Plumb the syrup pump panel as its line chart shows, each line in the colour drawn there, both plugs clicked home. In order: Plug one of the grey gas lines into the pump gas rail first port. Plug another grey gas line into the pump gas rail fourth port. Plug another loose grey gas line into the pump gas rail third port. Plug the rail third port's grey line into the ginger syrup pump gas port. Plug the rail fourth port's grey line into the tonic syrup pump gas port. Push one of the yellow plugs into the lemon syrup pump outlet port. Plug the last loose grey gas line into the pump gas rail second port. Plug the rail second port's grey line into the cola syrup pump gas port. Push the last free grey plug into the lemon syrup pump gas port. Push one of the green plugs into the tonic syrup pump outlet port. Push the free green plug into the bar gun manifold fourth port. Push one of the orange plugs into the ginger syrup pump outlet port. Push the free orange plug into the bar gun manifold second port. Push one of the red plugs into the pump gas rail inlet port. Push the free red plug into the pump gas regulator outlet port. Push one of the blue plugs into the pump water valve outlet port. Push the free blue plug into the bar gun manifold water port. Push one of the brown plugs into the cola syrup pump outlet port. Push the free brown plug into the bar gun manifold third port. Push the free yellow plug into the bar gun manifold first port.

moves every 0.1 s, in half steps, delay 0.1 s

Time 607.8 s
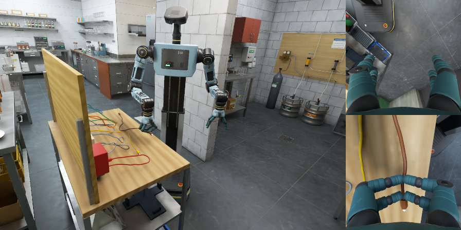C523 R464657539500600500580500560000t519494609i519507608m481508609r481491608e429595607 L587646557500600500600500494112t519566631i519434631m481434631r481566631e585591634

B505504500
B504503500
B503502500
hold
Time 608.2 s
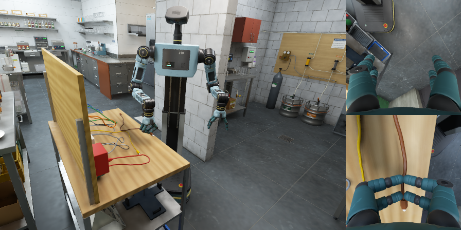C523 R466657537500600500580500560000t519494609i519507608m481508609r481491608e431595605 L589646555500600500600500493112t519566631i519434631m481434631r481566631e586591632

B501501500
B501501500
B502502500
B503503500
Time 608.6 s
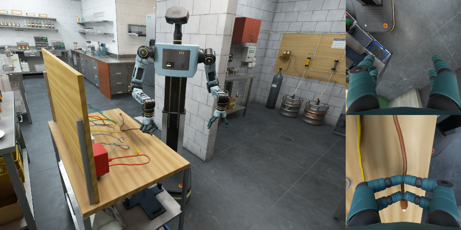C523 R466657536500600500580500560000t519494609i519507608m481508609r481492608e431595604 L589645555500600500600500494112t519566631i519434631m481434631r481566631e587591631

B505504500
B506505500
B507505500
B507506500
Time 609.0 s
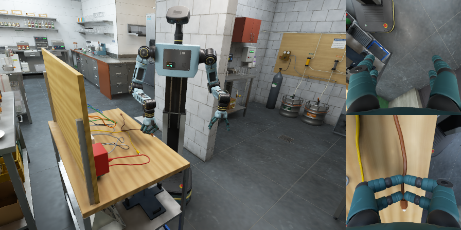C523 R468657534500600500580500560000t519494609i519507608m481508609r481492608e433595602 L591646552500600500600500494112t519566631i519434631m481434631r481566631e588591629

B508507500
B508507500
B508506500
B508506500
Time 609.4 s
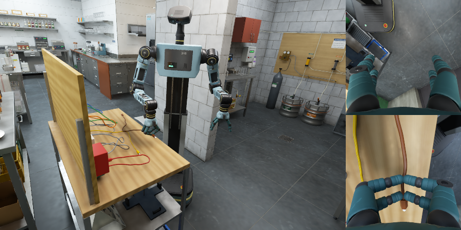C523 R471657530500600500580500560000t519494609i519507608m481508609r481492608e435595599 L593646549500600500600500494112t519566631i519434631m481434631r481566631e591591626

B508507500
B507506500
B506505500
B506505500
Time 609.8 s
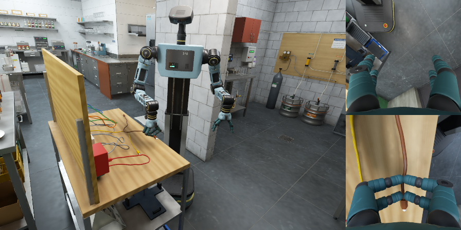C523 R473657527500600500580500560000t519494609i519507608m481508609r481492608e438595595 L595646546500600500600500493112t519566631i519434631m481434631r481566631e593591622

B505504500
B503503500
B502502500
hold
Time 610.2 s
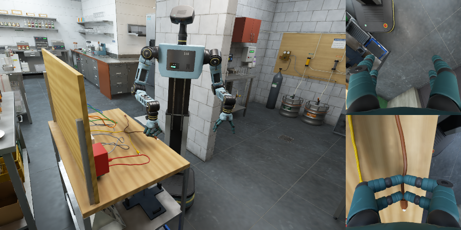C523 R475657525500600500580500560000t519494609i519507608m481508609r481492608e439595593 L597646544500600500600500494112t519566631i519434631m481434631r481566631e594591620

hold
B501501500
B503502500
B504504500
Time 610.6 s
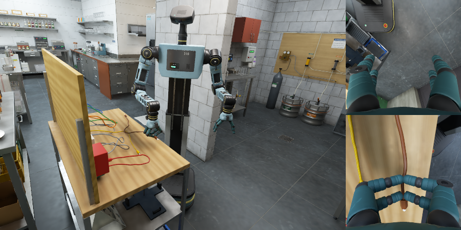C523 R475657525500600500580500560000t519494609i519507608m481508609r481492608e440595593 L597645543500600500600500494112t519566631i519434631m481434631r481566631e595591620

B505504500
B506505500
B507506500
B508507500
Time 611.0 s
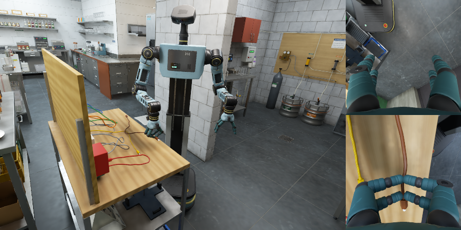C523 R477657522500600500580500560000t519494609i519507608m481508609r481492608e441595591 L599646541500600500600500494112t519566631i519434631m481434631r481566631e596591618

B508506500
B508506500
B508507500
B508507500
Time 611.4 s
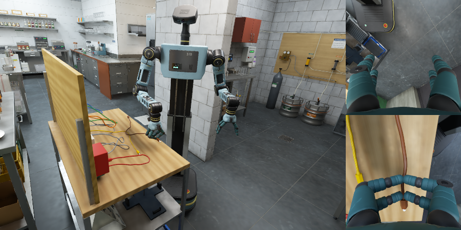C523 R479657519500600500580500560000t519494609i519507608m481508609r481492608e444595587 L601646538500600500600500493112t519566631i519434631m481434631r481566631e599591614

B508506500
B507506500
B506506500
B506505500
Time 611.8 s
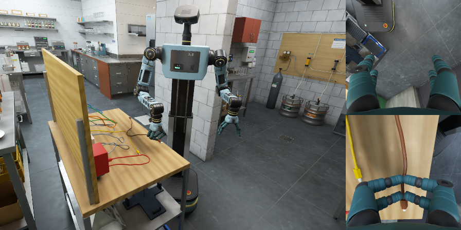C523 R481657516500600500580500560000t519494609i519507608m481508609r481492608e446595584 L604646534500600500600500493112t519566631i519434631m481434631r481566631e601591611

B505503500
B503502500
B502502500
hold
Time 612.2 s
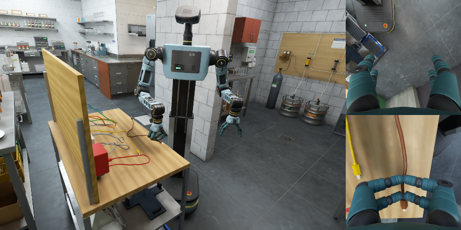C523 R483657513500600500580500560000t519494609i519507608m481508609r481492608e448595582 L606646532500600500600500493112t519566631i519434631m481434631r481566631e603591609

B501501500
B502502500
B504503500
B505504500
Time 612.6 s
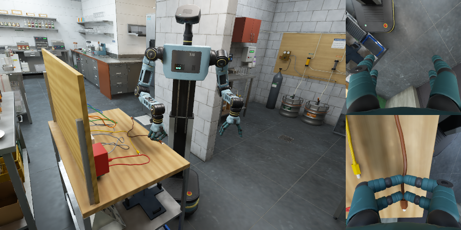C523 R483657513500600500580500560000t519494609i519507608m481508609r481492608e448595581 L606645532500600500600500493112t519566631i519434631m481434631r481566631e603591608

B506505500
B507506500
B508507500
B508507500
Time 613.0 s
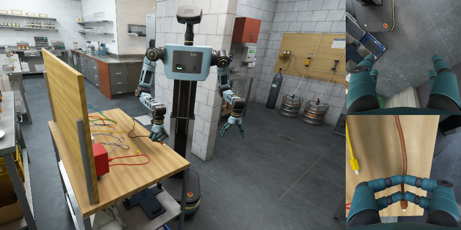C523 R485657510500600500580500560000t519494609i519507608m481508609r481492608e450595578 L608646529500600500600500493112t519566631i519434631m481434631r481566631e605591605

B508506500
B507505500
B505504500
B503503500
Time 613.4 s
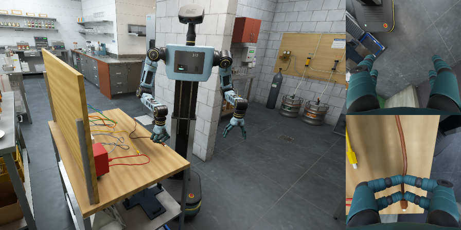C523 R488657507500600500580500560000t519494609i519507608m481508609r481492608e452595575 L611646525500600500600500493112t519566631i519434631m481434631r481566631e608591602

B502502500
hold
hold
hold
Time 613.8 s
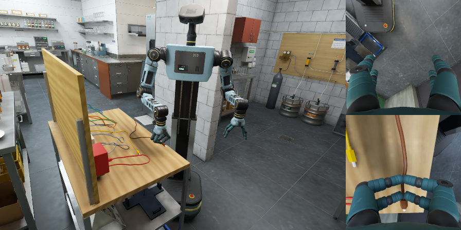C523 R488657506500600500580500560000t519494609i519507608m481508609r481492608e453595574 L611646525500600500600500493112t519566631i519434631m481434631r481566631e609591601

R486490490500502500500
R468476478500504500500
R441454455500510500500
R417438437500514500500
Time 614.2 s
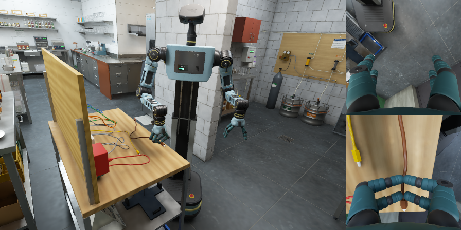C523 R486654504500600500581500558000t519494609i519507608m481508609r481492608e453595573 L611646525500600500600500493112t519566631i519434631m481434631r481566631e609591601

R401426425500516500500
R393422423500520500500
R388418434500534500500
R382418451500552500500
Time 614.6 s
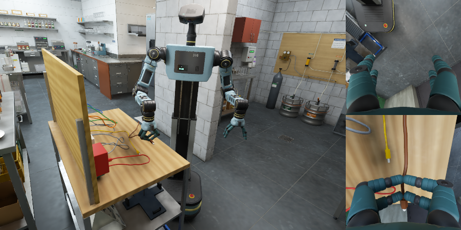C523 R470643491500600500587500550000t519494609i519507608m481508609r481492608e448592566 L611646524500600500600500493112t519566631i519434631m481434631r481566631e609591601

R384420476500570500500e479486485
R387426498500582500500e484492496
R392434511501588502500
R395440518501590502500
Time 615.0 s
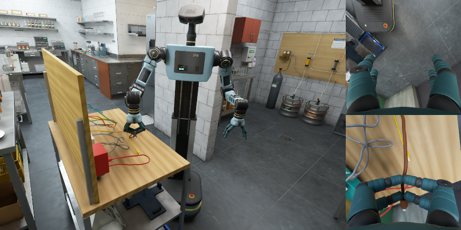C523 R451630487501600500599499513000t519494609i519507608m481508609r481492608e443589562 L611646525500600500600500493112t519566631i519434631m481434631r481566631e609591601

R399454525501592502500
R406470531501592502500
R412488541502592500500
R417502546502590500500
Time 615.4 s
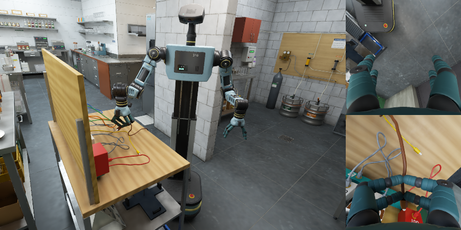C523 R434623490501600500592499462000t519494609i519507608m481508608r481492608e441588564 L611646525500600500600500493112t519566631i519434631m481434631r481566631e609591601

R430508545501580502500e511512523
R444508538501566502500t500514487i500481481m500480480r500520480
R465506526500544502500i500480480
hold
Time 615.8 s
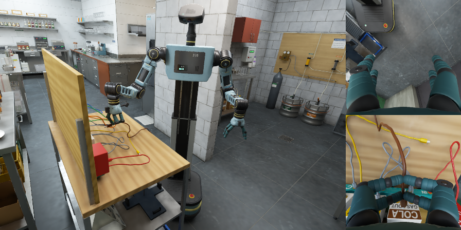C523 R422623497501600500567499426000t519494609i519507608m481507608r481492608e442590567 L611645525500600500600500493112t519566631i519434631m481434631r481566631e609591601

hold
hold
hold
hold
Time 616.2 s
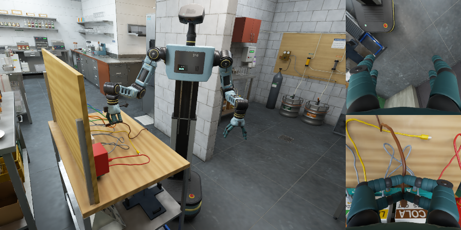C523 R421624498500600500562499422000t519494609i519507608m481507608r481492608e443590568 L611646524500600500600500493112t519566631i519434631m481434631r481566631e609591601

hold
Rt500514486m500480479
hold
hold
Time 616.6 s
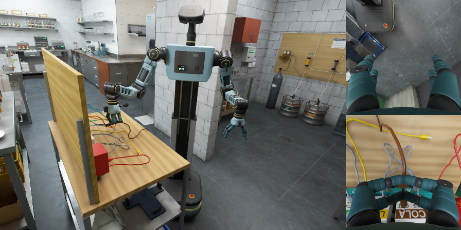C523 R421624498500600500562500422000t519494609i519507608m481507608r481492608e443590568 L611645525500600500600500493112t519566631i519434631m481434631r481566631e609591601

hold
R500518502
R498540501502500500500
R494578499
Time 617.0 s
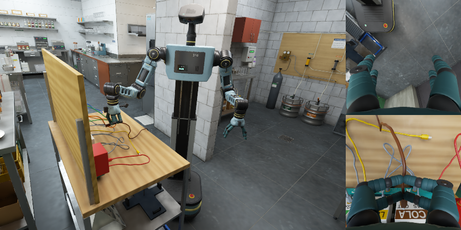C523 R421625498500600500562500422000t519494609i519507608m481507608r481492608e443591568 L611645525500600500600500493112t519566631i519434631m481434631r481566631e609591601

R489604495
R475602484
R461580474
R454548468
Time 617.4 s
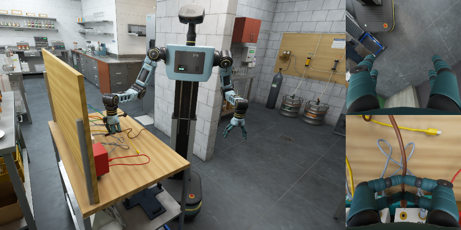C523 R419639497500600501562501422000t519494609i519507608m481507608r481492608e443591568 L611645525500600500600500493112t519566631i519434631m481434631r481566631e609591601

R456524469
R467508476
R477500484
R487498493
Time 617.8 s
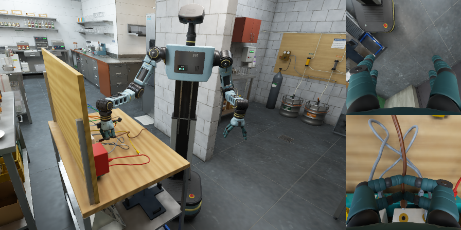C523 R412646491501600501562501422000t519494609i519506608m481507608r481492608e441587561 L611645524500600500600500493112t519566631i519434631m481434631r481566631e609591601

hold
R498498500500500502500
hold
hold
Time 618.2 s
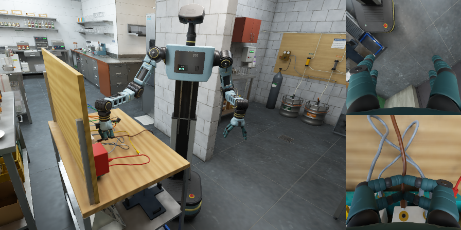C523 R410646490500600501562501422000t519494609i519506608m481507608r481492608e440587560 L611645525500600500600500493112t519566631i519434631m481434631r481566631e609591601

R501498502
hold
hold
R500498500
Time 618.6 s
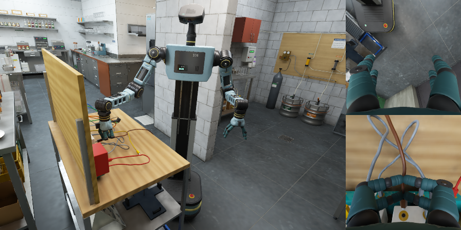C523 R410646490499600501562501422000t519494609i519506608m481507609r481493608e440587560 L611645525500600500600500493112t519566631i519434631m481434631r481566631e609591601

R495496497500500498500
R491494496
R489494493503498497500
R489494493
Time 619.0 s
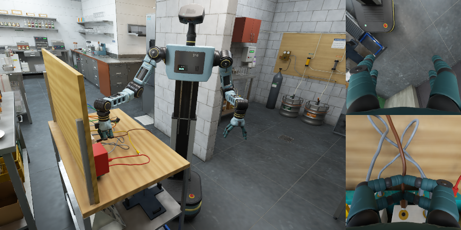C523 R410645489500600501562501422000t519494609i519506608m481507609r481493608e440586559 L611645525500600500600500493112t519566631i519434631m481434631r481566631e609591601

R489494493503498497500
R489494493
R489496493
R489498493
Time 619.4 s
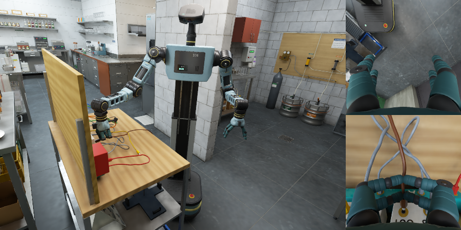C523 R407645488502600503563501422000t519494609i519506608m481507609r481493608e439584556 L611645525500600500600500493112t519566631i519434631m481434631r481566631e609591601

R489502493
R489504493
R489502493
R500498502500500500500
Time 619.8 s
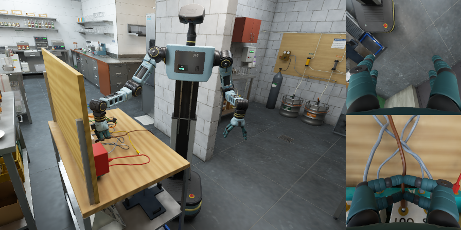C523 R406645487502600503563501423000t519494609i519507608m481507609r481493608e438582554 L611646525500600500600500493112t519566631i519434631m481434631r481566631e609591601

hold
hold
hold
hold
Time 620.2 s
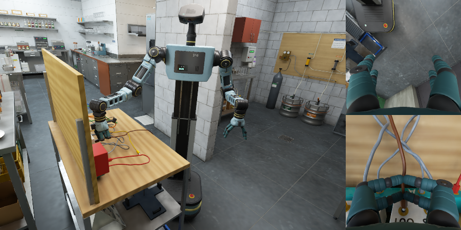C523 R406645487502600503563501423000t519494609i519506608m481507609r481493608e438582554 L611646524500600500600500493112t519566631i519434631m481434631r481566631e609591601

hold
hold
R508500508
R515500514498502500500i500480479
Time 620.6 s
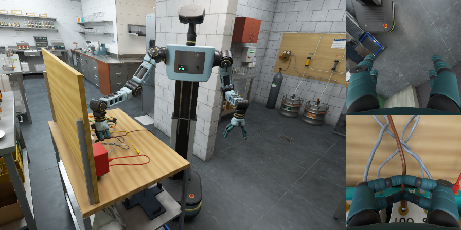C523 R406645487502600503563501423000t519494608i519507608m481507609r481493608e438582554 L611646525500600500600500493112t519566631i519434631m481434631r481566631e609591601

R515500514
hold
hold
hold
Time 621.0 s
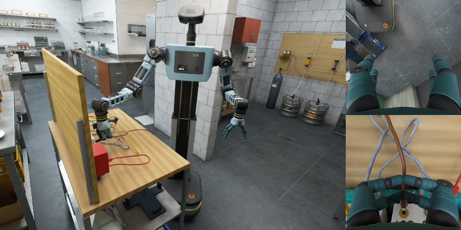C523 R408645489502600502563500422000t519494608i519507608m481507609r481493608e439584557 L611645525500600500600500493112t519566631i519434631m481434631r481566631e609591601

hold
hold
hold
R501498502
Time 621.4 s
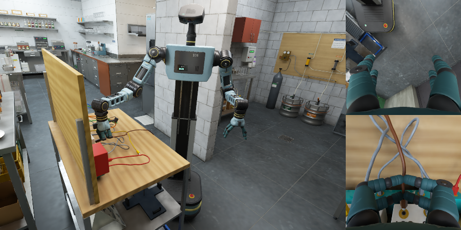C523 R408645489503600502563500422000t519494608i519507608m481507609r481493608e439584557 L611645524500600500600500493112t519566631i519434631m481434631r481566631e609591601

hold
hold
hold
hold
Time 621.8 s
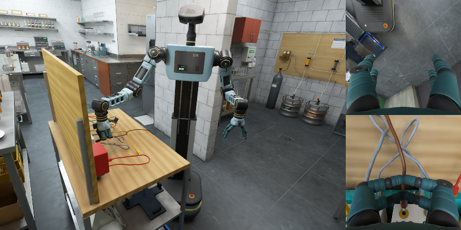C523 R408645489503600502563500422000t519494608i519507608m481507609r481493608e439584557 L611645525500600500600500493112t519566631i519434631m481434631r481566631e609591601

hold
hold
hold
hold
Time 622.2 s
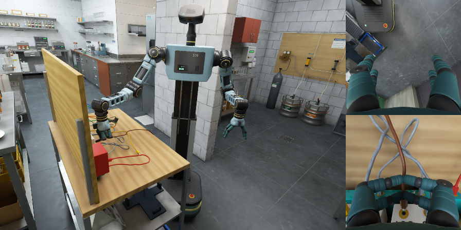C523 R408645489503600502563500422000t519494608i519507608m481507609r481493608e439584557 L611645525500600500600500493112t519566631i519434631m481434631r481566631e609591601

hold
hold
hold
hold
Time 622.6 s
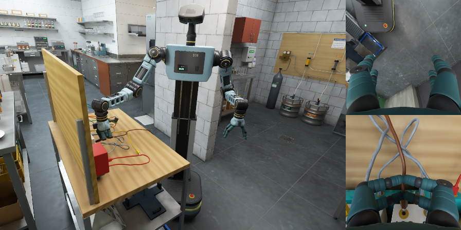C523 R408645489503600502563500422000t519494608i519507608m481507609r481493608e439584557 L611645525500600500600500493112t519566631i519434631m481434631r481566631e609591601

hold
hold
hold
hold
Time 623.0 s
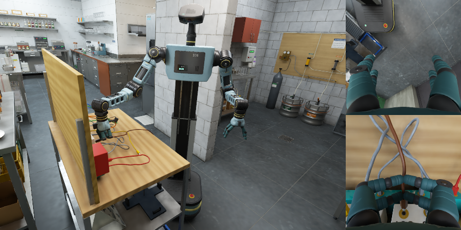C523 R408645489503600502563500422000t519494608i519507608m481507609r481493608e439584557 L611645525500600500600500493112t519566631i519434631m481434631r481566631e609591601

hold
hold
hold
Rt500514487
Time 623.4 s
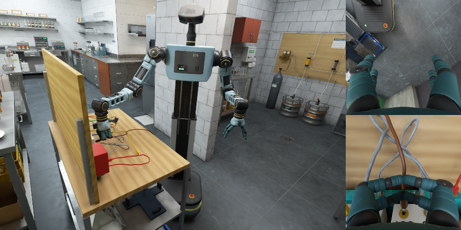C523 R408645489503600502563500422000t519494608i519507608m481507609r481493608e439584557 L611645525500600500600500493112t519566631i519434631m481434631r481566631e609591601

hold
hold
hold
hold
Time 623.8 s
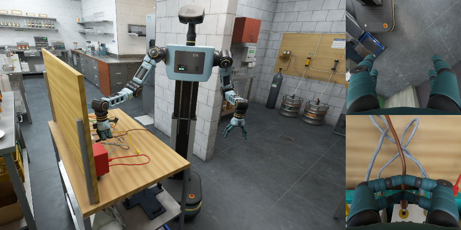C523 R408645489503600502563500422000t519494608i519507609m481507609r481493608e439584557 L611645525500600500600500493112t519566631i519434631m481434631r481566631e609591601

hold
hold
hold
hold
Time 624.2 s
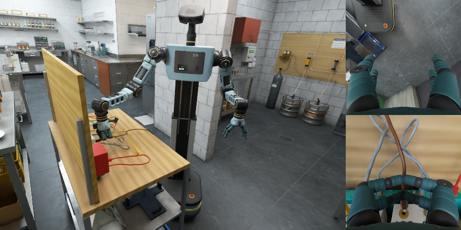C523 R408645489503600502563500422000t519494608i519507609m481507609r481493608e439584557 L611645525500600500600500493112t519566631i519434631m481434631r481566631e609591601

hold
R500498500500502500500
R498498500500506500500
R497498497500510500500
R493498494500510500500
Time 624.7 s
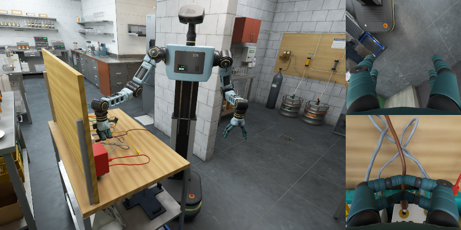C523 R408645488503600502561500421000t519494608i519507609m481507609r481493608e439584557 L611645525500600500600500493112t519566631i519434631m481434631r481566631e609591601

R491498494
R489500493
R491504494
R491504494
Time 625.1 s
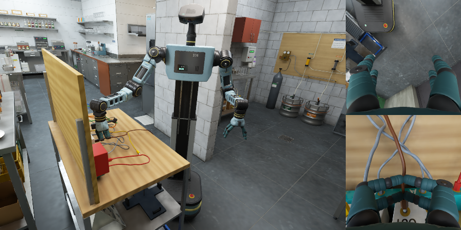C523 R407645487503600502558500419000t519494608i519507609m481507609r481493608e439583555 L611645525500600500600500493112t519566631i519434631m481434631r481566631e609591601

R491500494
R491496494
hold
R500500502
